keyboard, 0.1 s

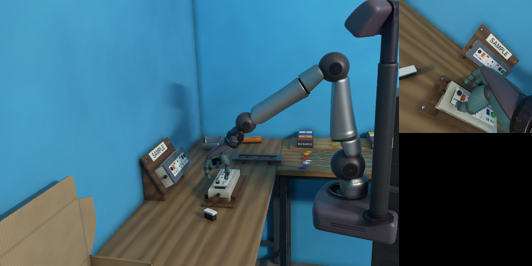R 30 569 1373, -1 100 -1, -96 0 28, 34, tips 15 13 125, 16 81 126, 7 44 67, -10 42 58, -22 41 53. Base. Camera 1465, -2 28 96, 100 7 0

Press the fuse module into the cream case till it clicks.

> a8 f2 w2 z2 middle 0 0 2 ring 0 1 1
